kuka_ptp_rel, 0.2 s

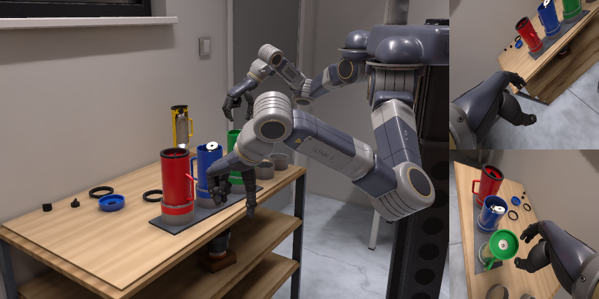R joints 53 67 -64 114 57 -91 29, 475 -185 279, 0 0 -100, 96 28 0, 43, tips 15 17 124, 24 76 125, 6 76 125, -10 40 66, -22 39 59. L joints 78 61 -50 82 81 -98 -49, 440 443 244, -1 1 -100, -75 66 1, 72, tips 15 -3 124, 24 -90 125, 6 -90 125, -10 -40 66, -21 -39 59. Torso joints 588. Base. Camera 375 1206 615, 10 -94 -31, -99 -11 -1

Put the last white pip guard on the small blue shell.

R: PTP_REL {A1 0.01, A2 -0.03, A3 -0.02, A4 -0.16, A5 0.00, A6 0.09, A7 -0.13}
R: GRIP(43.6)
L: PTP_REL {A1 -0.11, A2 0.03, A3 -0.03, A4 -0.06, A5 -0.04, A6 0.05, A7 0.06}
SET_base({forward -2.2, left 33.9, turn_left -5.81})
